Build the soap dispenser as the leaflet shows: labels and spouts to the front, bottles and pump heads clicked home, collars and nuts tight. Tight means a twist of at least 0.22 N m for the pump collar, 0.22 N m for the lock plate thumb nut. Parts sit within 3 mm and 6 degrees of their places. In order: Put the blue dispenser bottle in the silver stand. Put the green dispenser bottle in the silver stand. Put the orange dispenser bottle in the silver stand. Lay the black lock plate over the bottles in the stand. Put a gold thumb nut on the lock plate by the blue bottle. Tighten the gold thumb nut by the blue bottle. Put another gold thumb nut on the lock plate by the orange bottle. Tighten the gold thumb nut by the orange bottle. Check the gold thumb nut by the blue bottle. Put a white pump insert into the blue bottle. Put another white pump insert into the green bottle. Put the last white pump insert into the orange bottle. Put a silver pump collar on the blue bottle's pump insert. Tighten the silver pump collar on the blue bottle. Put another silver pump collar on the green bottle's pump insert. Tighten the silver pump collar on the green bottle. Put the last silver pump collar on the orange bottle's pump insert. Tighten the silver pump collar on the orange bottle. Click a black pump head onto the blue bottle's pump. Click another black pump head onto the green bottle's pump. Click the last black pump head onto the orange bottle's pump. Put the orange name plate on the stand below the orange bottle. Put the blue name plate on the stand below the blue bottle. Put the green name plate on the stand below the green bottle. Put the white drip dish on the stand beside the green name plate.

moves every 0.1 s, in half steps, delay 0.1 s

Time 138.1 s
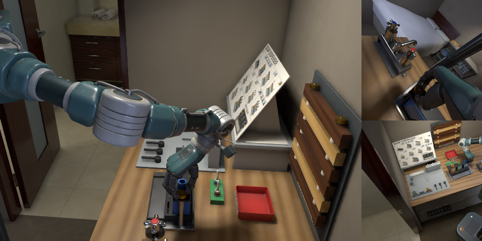C528 R505654432499600499408499461020t515530624i524566625m506563624r490540565l479539558e473575395

R496498500502544499500t503519493i498487496m500492497r500500497
R496498500502554499500t503520493r500500497l501501498
R496498500500552500500t505523492i498487496m500492497r500500497l500500498e492498484
R496496500500532500500t506526490i498486495m500491496l500500498
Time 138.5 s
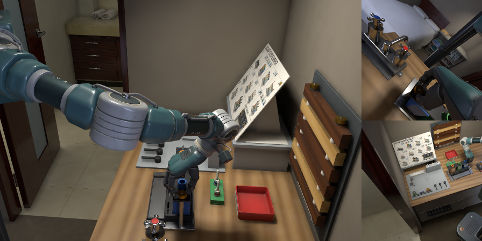C528 R505655432500600499401500487018t513530624i524565625m506562624r490540561l479539555e471576392

R496496500500512500500t507528489i498486495m500490496r500501497l500500498
Rl500501498
Rt508528489
R496498500500504500500r499501498l500501499
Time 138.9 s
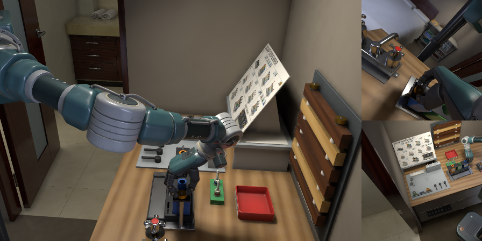C528 R505655432499600499400499502017t512531624i525564625m506562624r490541558l479540552e471576391

R496498500500522500500
R496498500500544500500
R494496500500554500500t509528489i497486495r500502499l500501499
R494496500500552500500
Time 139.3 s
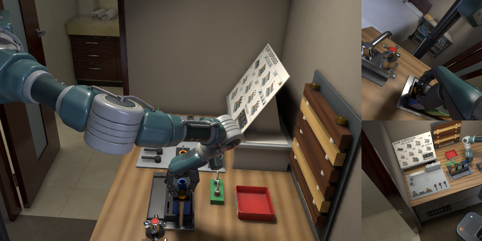C528 R505655432499600500403499524017t512530624i525564625m506562624r490541556l478541552e468576387

R494496500500534500500
hold
Rt509527489m499491496
hold
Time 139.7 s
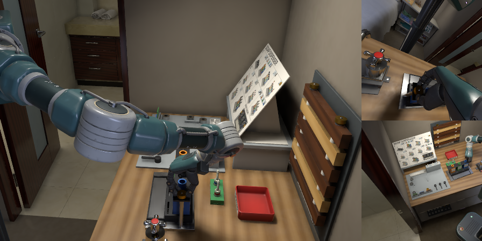C528 R505655432499600500410499543018t513530624i524564625m506562624r490543556l478542551e466576384

R494498500500504500500
R494498500500522500500
R493496498500544500500
R491496499500554500500t509528489i497485495e476490466
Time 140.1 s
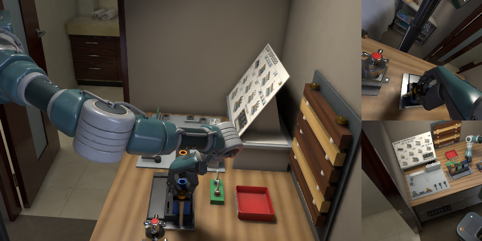C528 R505655432499600500413499549017t514530624i524564625m505561624r490543556l478542551e466576383

R491498499500552500500
R492496501500534500500
hold
hold
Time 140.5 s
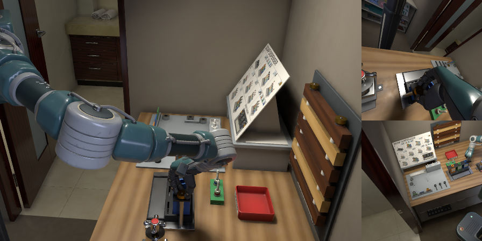C528 R505655432499600500434500575017t513530624i523564625m505561624r490543556l478542551e461574376

Rt508521493i499489497m500494498
Rt503507498i500496499m500498499
Rt500499500i500501500m500501500
Rt500499500m500501500
R494498500t501499500i499502500m500502500
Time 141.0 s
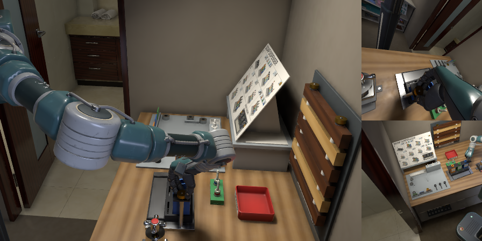C528 R505654432499600500435500576021t512528624i524565625m505562624r490543556l478542551e461574376

Rt501499500i500503500m500503500
Rt502495500i500506500m500506500r500499501l500499501
Rt503494500m501507501r500499502
Rt502496500r500498506l501498505
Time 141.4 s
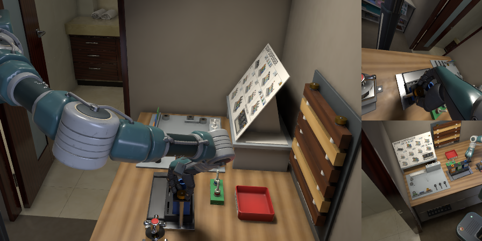C528 R505654432499600500435499576032t514523624i523570625m505568624r490542557l478541551e461574376

Rt501499500r500499504l501499504
Rl501499506
Rr500498503
Rr500498503l500499504
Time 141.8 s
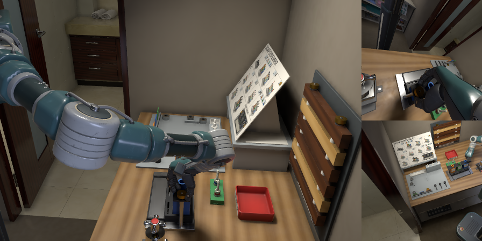C528 R505654432499600500435500576034t514522624i523571625m506571625r490541561l479539557e461574376

Rr500499503l500500502
Rr500500502
Rm500501500
R496498501500492500500r500501501
R496498501499454498500r500501501
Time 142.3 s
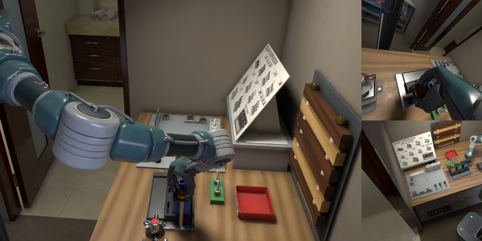C528 R505654432499600500434499575035t515522624i523571625m506571625r490539565l478539560e461574376

R499500503499412498500
R500500504498392501500e547508572
R499498503498388501500t500503500i500498500m500498500
R498496501498386501500t500508500i500493500m500492500
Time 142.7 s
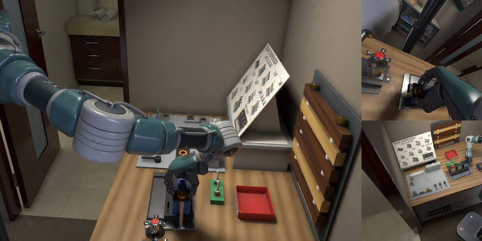C528 R505655432500600500405500531035t515522624i523571625m506572625r490540566l478539560e468576386

R496496500498394501500t501503500i500499500m500499500e526492546
R496498500498434501500t501512497i500495499m500495498r500500499l500500498
R496498501500476500500t500499500i500497500m500497500r500500501l501500500
Rr500500501
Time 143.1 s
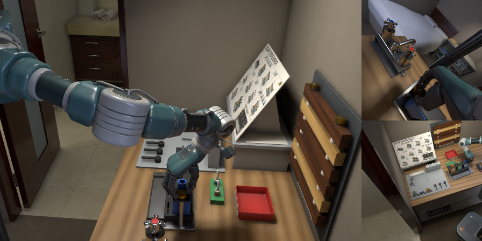C528 R505654432500600499408499462023t515528624i523567625m506566624r490540565l478539559e473575395

R496498500i500502501m500497501l500500501
Rt501506499i500498499m500499499
R498498501500504500500t502518495i499493498m500494497r500500497l500500498
R498498501500522500500t502521494i499490497m500492496
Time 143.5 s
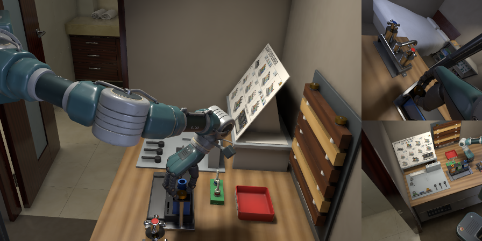C528 R505654432499600500408499461024t515526624i524566625m506564625r490540566l479539560e473575394

R496498501500544500500r500500497l501500497
R496498500499554498500i499491497m499490496r500500497l501501497
R496498501500552500500t504520494i498491498r500500497
R494498502500534500500t506523492i498490497m499488495r500500497l500500498
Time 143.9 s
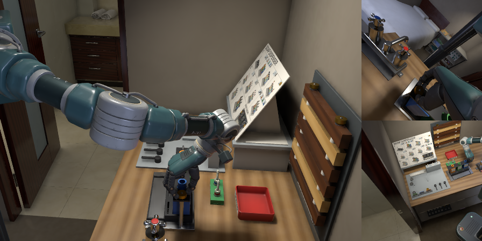C528 R505654432500600499400500492019t511529623i524563624m506563624r490540562l479540556e471576391

Rt508526491i498489497m500488495r500500497l500500498
Rt508527490i497488496m500488495l500500498
Rt509527490r500501497l500501498
R496498501500504500500m500488495l500501498
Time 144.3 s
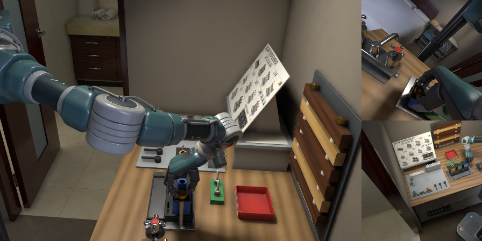C528 R505654432500600499400500502018t511530624i524563625m505563624r490540559l479540553e470576390

R494498502500524500500
R494498502500544500500t509527490r499501499l500501499
R494498502500554500500e486496475
R494498502502552499500
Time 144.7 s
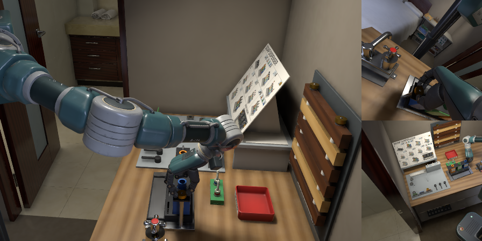C528 R505654432499600499402499519018t512530624i524563625m506563624r490541557l478541552e469577388

R494498502502534499500t510527490r500501499l500500499
R497498503
Rt513526490r500502499
hold
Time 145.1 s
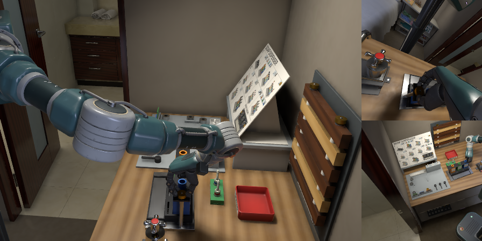C528 R505654431499600500409499542018t510530624i524562625m506563625r490542556l478542551e466576384

R497498503499504498500t513525491i497489496m500489495
R495498504499528498500
R494498502500548500500
R493498498500536500500m499492497
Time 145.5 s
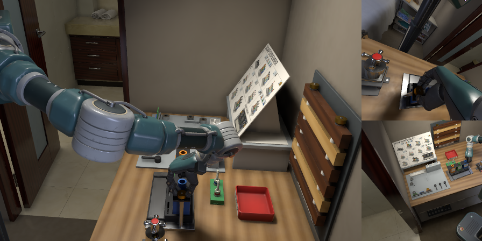C528 R505654432500600499416500554017t513529624i523563625m506560623r490543556l478542551e464575381

R493498498500514500500t511527490i498488496
hold
hold
R493498498500528500500t513526490
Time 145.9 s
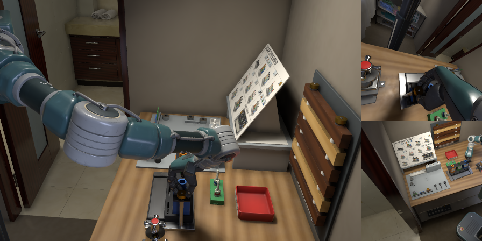C528 R505654432499600500422500563017t512530624i523563625m505561624r490543556l478542551e463575380

R493498498500550500500
R492498497500538500500
R493498498500516500500t516525491m500493497
hold
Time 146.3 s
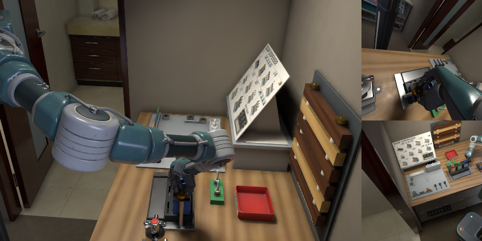C528 R505654432499600500438500579016t509530623i523563625m505561624r490543556l478542551e460575375

Rt518524491m500493497
Rt514518494i499492497m500495498
Rt505506499i500497499m500498499
Rt500499500i500501500m500501500
Rt500499500m500501500
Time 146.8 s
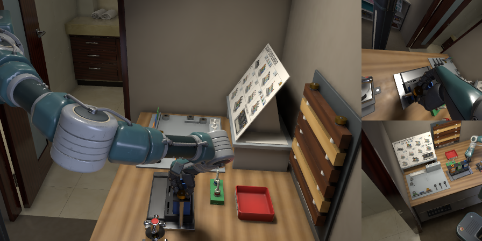C528 R505654432499600500440499580018t509529623i524563625m506561624r490543556l478542551e459575375

Rt501499500i499502500m500502500
Rt502498500i500503500m500502500
Rt503495500i500506500m500506500r500499501l500499501
R496500500t506494500m500508500r500499502
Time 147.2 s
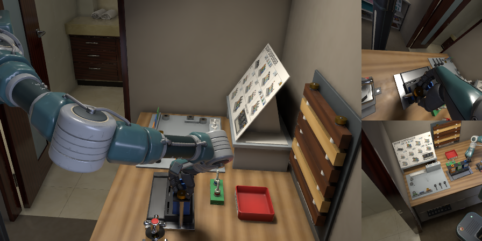C528 R505654432499600500440499580024t508526624i523566625m506564624r490543556l478542551e459575375

Rt506495501m500507501r500498506l500499504
Rt504498501i500502501r500499504
Rt502500501r500498506l501499506
Rr500499505
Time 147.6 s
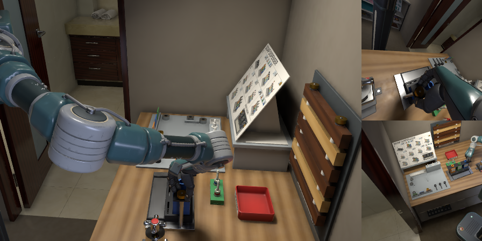C528 R505655432499600500440500580036t515521625i523571626m506572625r490541561l478540555e459575375

Rt500501500m501500500l501499504
Rr500500502
Rr500500501
hold
R496498501500494500500
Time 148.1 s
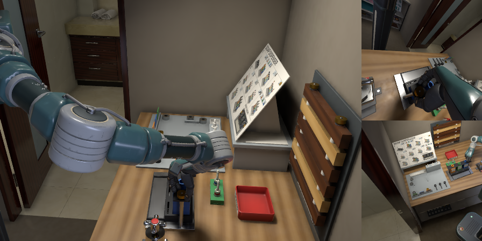C528 R505655432499600500440500580035t515522625i523571626m507572625r490540566l479539559e459575375

R498498501500462500500e524500529
R498498501499430498500
R500498504499414498500
R497500503500412500500
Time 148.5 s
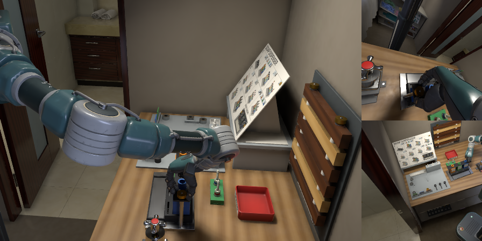C528 R505654432500600500416500555035t515522625i523571626m507572625r490540566l479539559e463575380

R498498501498412501500
R496498501498412501500t500504500i500496500m500497500e531500553
R496498501500410500500t500506500i500494500m500495500
R497498503499416498500i500494500m500495500
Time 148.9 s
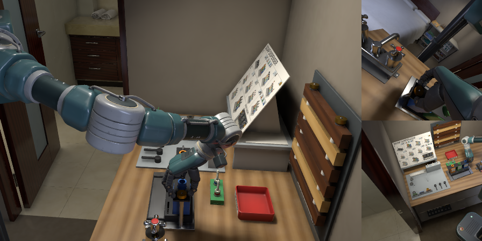C528 R505654432499600500400499492031t515524625i523569626m507570625r490540566l479539559e470576391

R497498503497448499500t500505500i500494500m500495500
Rt500505500i500498500m500495500
R497498499500498500500t500506498i500495498m500498499
Rt501516495i499490497m499494497r500500498l500500498
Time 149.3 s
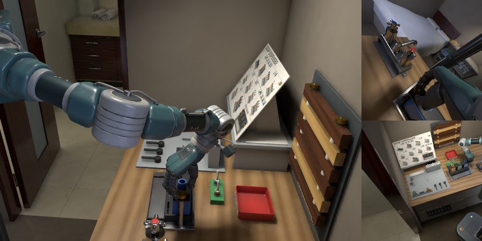C528 R505654432500600500408499461021t515528625i524566626m507564625r490540566l479539559e472576394

Rt503526490i498485495m499490495r500500497l501500497
R498498501500504500500t504528489i498484494m499489495
R496498501500526500500t504528489i498482494m500489496r500500497l501501497
R496498500500548500500r500500497e496500491
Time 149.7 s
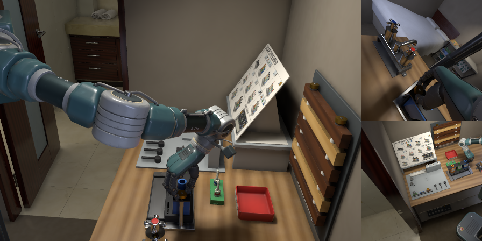C528 R505654432499600500407499464018t515531624i524565626m506562624r490540563l479539556e472576394

R497498499500556500500l500500498
R496498500500558500500i496484495r500500497l500500498
R496498500500560500500t509524491i496487495m499491496l500500498
R496498501500556500500t512521493i497490497m499492497r500501497l500501498
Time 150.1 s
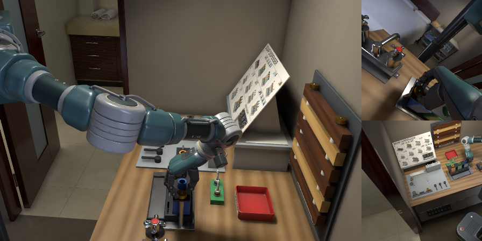C528 R505655432499600499400499505016t508531623i525561625m507562624r490540559l479540554e471576391

R496498501499534498500t514518495i498492498m499494498l500501498
R496496501501512497500t516516496i498493498
Rt516514497r500501499l500501499
R496498500500502500500t515512497i497493497m500496498
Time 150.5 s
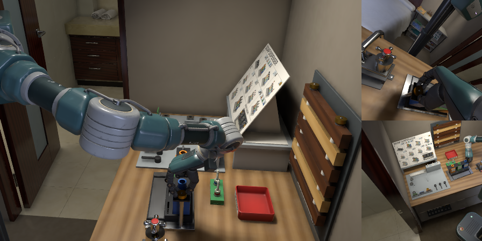C528 R505654432499600500403500525016t508531623i525563626m506562624r490541557l478541551e468577387

Rt513510498i497493498m500498499r499501499
Rt512508498i498494498m500499499r499501499
R497498499500504500500t513511497i498492497m500498499
R497498497500526500500t514513497i498491497m500497499r500501499
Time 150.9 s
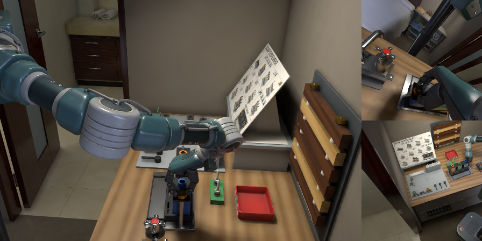C528 R505654432499600499404499526017t508530624i524563626m506562624r490542556l478542551e468577387

R495498498500548500500t516517495i497489496m500495498e484496474
R495498493500538500500t516522492i497485495m500494497r500501500
R493498492m500496498
Rt517520493i498486496
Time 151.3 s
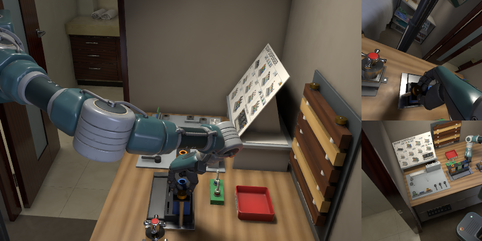C528 R506655433499600500412499548013t509532623i523563625m506558622r490543556l478542551e466576383

Rt516519493
R493498492497506499500t516517494i498487496m500499500
R492498490497528499500t514515495i498489496m500500501
R492498490500548500500t513511497i498491497m500501501
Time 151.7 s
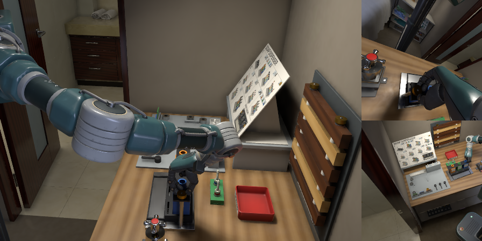C528 R506655433500600500414500552013t509532623i524563626m506558623r490543556l478542551e466576383

R492498490500536500500t512509498i498493498
R492498490498514501500t508506499i499495499m500502501
R493498492498504501500t509504500i499496499m500502501
Rt510503500m500503501
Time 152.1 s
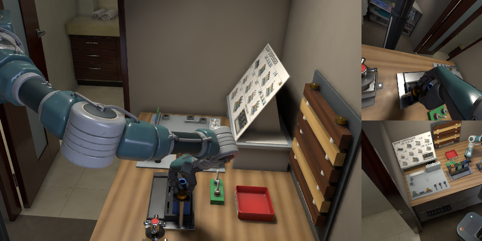C528 R505655433499600500427499568013t505533622i524563626m506560624r490543556l478542551e462576378

Ri499497499m500502500
Rt511500501i500500499m500503500r500499502l500499501
Rt511494502i500505500m500507501r500498506l501499503
Rt510491502i500508500m500509501r500499506l501497506
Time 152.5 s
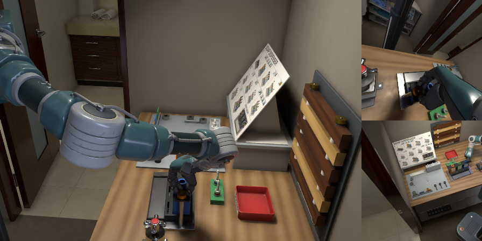C528 R505654432499600500427499568018t507530623i524564625m506563624r490542557l478541552e462575378

Rt506493500i500507500r500499504l501498507
Rt503495500r500500502l500499505
Rt501498500r500500502
Rr500500502
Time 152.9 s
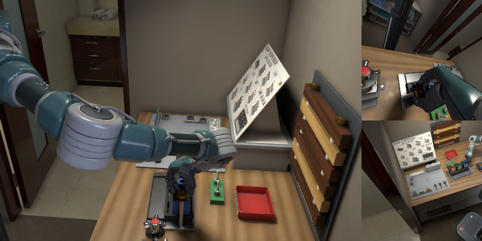C528 R505654431499600500427499569034t516522624i524571625m506571625r490541563l479539559e462575378

Rt499500500r500500502
hold
Rr500499501
Rr500499501
R496498501
hold
R496498501500494500500
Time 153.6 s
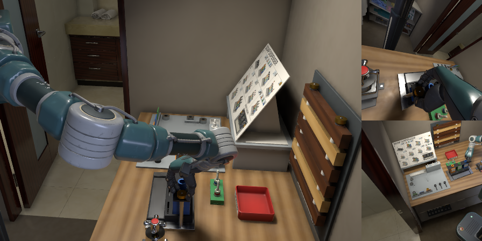C528 R505654432499600500427500568034t515522624i524572625m506571625r490540566l478539559e462575378

R496498501500464500500
R498500501499432498500e536504549
R499500503500416500500
R499498503500412500500t500503500i500498500m500497500
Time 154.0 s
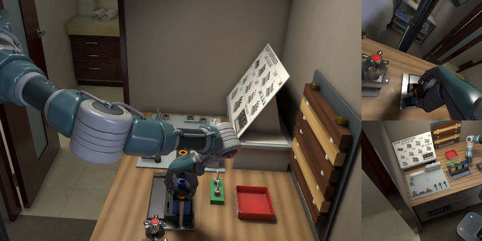C528 R505655432500600500408500540034t515522624i524572625m506571625r490540566l478539559e466576383

R496498501498412501500t500505500i500492500m500495500
R496498501497420499500t500505500i500490500m500495500e524498542
R496498501498450501500t500505500i500495500m500495500
R496498501500482500500t500504500i500499500m500495500
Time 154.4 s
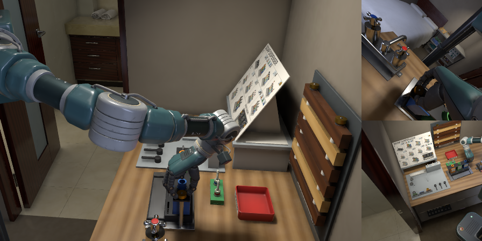C528 R505654432499600499402499479023t515527624i524565626m506566625r490540566l478539559e472576393

Rt500501500i500498500m500499500
Rt501510497i499492498m500496498r500500499l500500499
Rt502521493i498487496m500492496r500500497l501501498
R496498501500504500500t503528489i497484494m499488494l501501497
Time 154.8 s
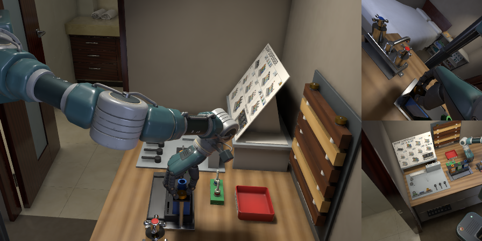C528 R505654432499600500402499478019t515529624i524564626m506563624r490540565l478539558e472576393

R496498500500524500500r500500497
R496498500500546500500t503528489i498483494m499489495r500500497l500500498
R496496500500558500500t505528490m500489496l500500498
R496496501500560500500t508528490r500500497l500500498
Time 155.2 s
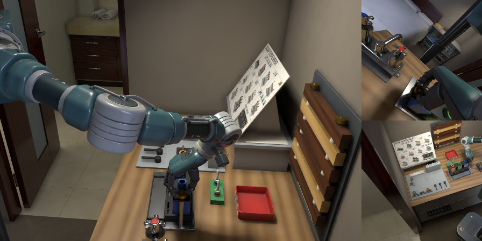C528 R505655432499600500400499500017t510530624i524562625m505562624r490540561l479540556e471576391

R496496501500560500500t511527490i497486495l501501498e486498473
R496498501500556500500t513523492i497489496m500490496r500501497l500501498
R496496501499534498500t515519494i496491497m500492496l500501498
Rt516515496i496492498m500495498r500501498l500501498
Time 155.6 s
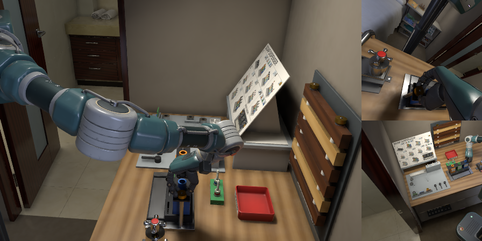C528 R505655432499600499409500541016t506531623i526561625m506562625r490541558l479541553e467576384

Rt516512497i497493498m500496498r500501498
R496498501500502500500t515511498i497493498l500501499
Rt510508499i498494498m500497499
Rt503503500i499498500m500499500r500500501
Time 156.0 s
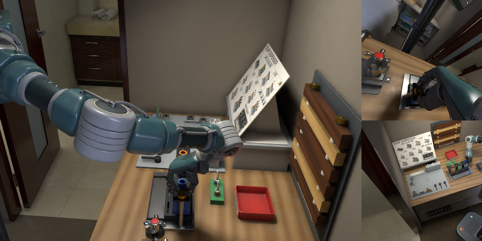C528 R505655432499600499409500542019t511529624i525562626m506563625r490542556l478542551e466576384

Rt494501499i500501500m500499500l500499501
Rt494501499i500502500m500501500
Rt496500499i500502500m500502500
R496498501t498499499i500502500m500503500
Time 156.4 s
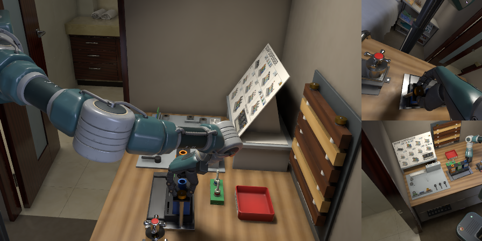C528 R505654432499600499409500542022t508527624i525564626m506564625r490542557l478541552e466576384

Rt501496500i500506500m500506500r500499501l501500501
Rt505494500i499508499m500506500r500500503l500500503
Rt506496501i499505500r500499504l500500503
Rt505498501l500499503
